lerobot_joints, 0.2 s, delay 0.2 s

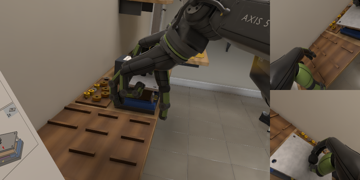R joints 110 28 -106 128 55 -84 106, 435 -52 108, 14 0 -99, 99 -1 14, 27, tips 14 25 124, 24 67 125, 6 67 125, -10 43 56, -22 42 51. L joints 104 80 -95 136 72 -66 45, 393 254 116, 1 0 -100, -96 27 -1, 84, tips 15 3 124, 24 -96 125, 6 -96 125, -10 -40 66, -21 -39 60. Torso joints 333. Base. Camera 330 717 327, 15 -92 -35, -98 -20 10
{"right_j1.pos": 109.5, "right_j2.pos": 27.9, "right_j3.pos": -105.9, "right_j4.pos": 128.0, "right_j5.pos": 55.0, "right_j6.pos": -83.6, "right_j7.pos": 106.0, "right_grip.pos": 28, "right_thumb_x.pos": 13.5, "right_thumb_y.pos": 25.3, "right_thumb_z.pos": 124.5, "right_index_x.pos": 23.6, "right_index_y.pos": 67.1, "right_index_z.pos": 125.4, "right_middle_x.pos": 6.0, "right_middle_y.pos": 66.9, "right_middle_z.pos": 125.4, "right_ring_x.pos": -10.0, "right_ring_y.pos": 43.0, "right_ring_z.pos": 56.1, "right_little_x.pos": -22.1, "right_little_y.pos": 42.1, "right_little_z.pos": 50.8, "left_j1.pos": 104.1, "left_j2.pos": 79.8, "left_j3.pos": -95.4, "left_j4.pos": 135.8, "left_j5.pos": 72.0, "left_j6.pos": -66.2, "left_j7.pos": 45.1, "left_grip.pos": 87, "left_thumb_x.pos": 14.8, "left_thumb_y.pos": 2.8, "left_thumb_z.pos": 124.4, "left_index_x.pos": 23.9, "left_index_y.pos": -95.9, "left_index_z.pos": 125.3, "left_middle_x.pos": 6.3, "left_middle_y.pos": -96.5, "left_middle_z.pos": 125.0, "left_ring_x.pos": -9.8, "left_ring_y.pos": -40.0, "left_ring_z.pos": 66.0, "left_little_x.pos": -21.4, "left_little_y.pos": -38.8, "left_little_z.pos": 59.9, "t1.pos": 333.4, "forward.pos": 0.0, "left.pos": 0.0, "turn_left.pos": 0.0}

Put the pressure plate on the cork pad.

{"right_j1.pos": 109.6, "right_j2.pos": 28.4, "right_j3.pos": -105.9, "right_j4.pos": 128.2, "right_j5.pos": 54.9, "right_j6.pos": -83.5, "right_j7.pos": 105.7, "right_grip.pos": 12, "right_thumb_x.pos": 16.2, "right_thumb_y.pos": 48.3, "right_thumb_z.pos": 117.4, "right_index_x.pos": 22.0, "right_index_y.pos": 56.0, "right_index_z.pos": 122.3, "right_middle_x.pos": 5.8, "right_middle_y.pos": 56.7, "right_middle_z.pos": 121.8, "right_ring_x.pos": -10.1, "right_ring_y.pos": 43.2, "right_ring_z.pos": 56.1, "right_little_x.pos": -21.7, "right_little_y.pos": 42.2, "right_little_z.pos": 50.7, "left_j1.pos": 104.0, "left_j2.pos": 79.7, "left_j3.pos": -95.4, "left_j4.pos": 135.9, "left_j5.pos": 71.9, "left_j6.pos": -66.2, "left_j7.pos": 45.4, "left_grip.pos": 87, "left_thumb_x.pos": 14.9, "left_thumb_y.pos": 3.2, "left_thumb_z.pos": 124.4, "left_index_x.pos": 23.9, "left_index_y.pos": -96.3, "left_index_z.pos": 125.2, "left_middle_x.pos": 6.3, "left_middle_y.pos": -97.0, "left_middle_z.pos": 125.0, "left_ring_x.pos": -9.8, "left_ring_y.pos": -39.9, "left_ring_z.pos": 65.9, "left_little_x.pos": -21.6, "left_little_y.pos": -38.8, "left_little_z.pos": 59.6, "t1.pos": 333.5, "forward.pos": 0.1, "left.pos": 0.0, "turn_left.pos": 0.0}
